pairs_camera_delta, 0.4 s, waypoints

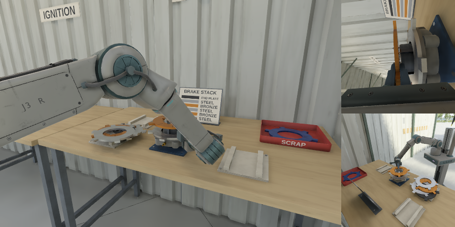R 36 50 781, -36 -26 90, 1 96 28, 8. Base. Camera 370, -2 -96 -27

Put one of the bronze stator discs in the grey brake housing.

position x=-1 y=+13 z=+3 rotation rx=+0.1 ry=+0.0 rz=+0.0 grip=-8 | base forward=+0 left=+0 turn_left=+0.0
